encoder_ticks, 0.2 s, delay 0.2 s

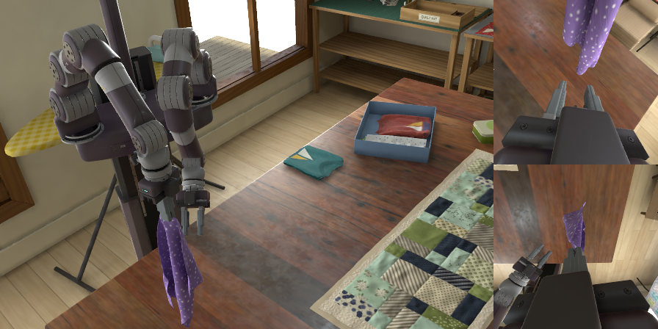R joints -14 33 13 87 0 46 -15, 500 -83 446, 1 0 -100, 49 -87 0, 2. L joints -32 44 63 96 1 -69 -1, 355 9 232, 62 -37 -69, -53 -85 -2, 35. Torso joints 991. Base. Camera 1451 -271 1214, -76 33 -56, 45 89 -9
1888,2428,2199,3032,2043,2575,1877,2,1684,2546,2760,3144,2060,1262,2034,35,991,0,0,2048

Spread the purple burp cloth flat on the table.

1883,2422,2200,3038,2041,2572,1884,0,1686,2545,2764,3148,2058,1254,2034,35,991,-34,37,2048
